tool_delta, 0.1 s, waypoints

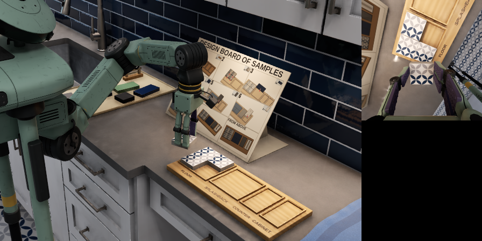R 37 666 1197, -1 100 1, -49 0 -87, 55. Base. Camera 1681, 1 46 89, 100 -3 0

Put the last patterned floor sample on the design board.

R531511503500501517492 B500500500
